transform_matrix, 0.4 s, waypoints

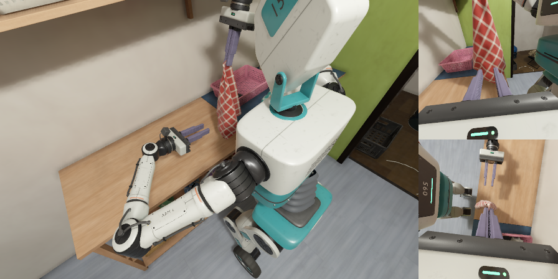R 376 -67 426, 2 31 -95, 100 -7 0, 2. L 380 88 173, -3 -98 -20, -100 3 0, 30. Base. Camera -118 419 773, 54 -38 -75, -66 -75 -9
right matrix: 0.068 0.997 0.022 0.376 0.949 -0.071 0.308 -0.067 0.309 0.000 -0.951 0.426; gripper: 0.002
left matrix: -0.004 -0.999 -0.033 0.380 -0.204 0.033 -0.978 0.088 0.979 0.003 -0.204 0.173; gripper: 0.030
base: 0.000 0.000 0.000

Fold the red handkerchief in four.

right matrix: 0.196 0.980 0.045 0.372 0.938 -0.201 0.284 -0.065 0.287 -0.013 -0.958 0.425; gripper: 0.000
left matrix: -0.005 -1.000 -0.015 0.379 -0.211 0.016 -0.977 0.087 0.977 -0.002 -0.211 0.171
